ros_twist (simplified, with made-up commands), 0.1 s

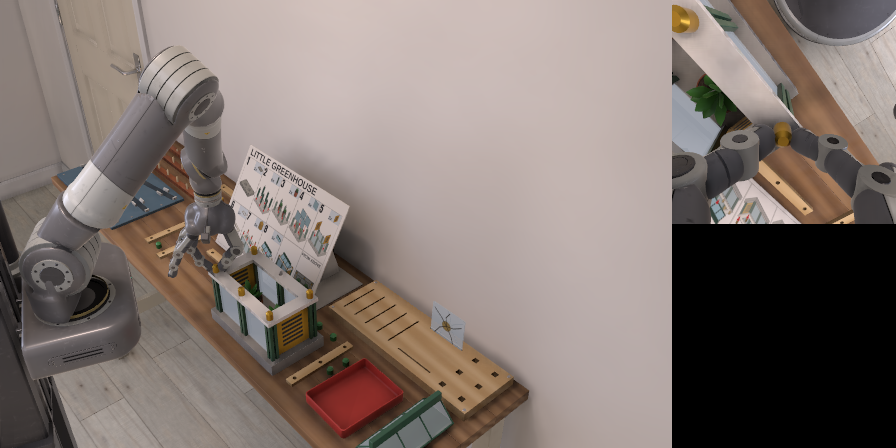R 355 231 994, -4 1 -100, -94 35 4, 10, tips 0 -19 175, 30 94 176, 0 15 177, -30 95 176. Camera 189 -1141 2026, 27 78 -57, 94 -34 -2

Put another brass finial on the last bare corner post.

twist: {linear: {x: 0.000, y: 0.000, z: -0.004}, angular: {x: 0.00, y: 0.00, z: 0.00}}
gripper: {position: 0.000}
thumb: {thumb_x: 0.000, thumb_y: -0.037, thumb_z: 0.013}
index: {index_x: 0.000, index_y: 0.000, index_z: 0.000}
middle: {middle_x: 0.000, middle_y: 0.054, middle_z: 0.025}
ring: {ring_x: 0.000, ring_y: 0.000, ring_z: 0.000}
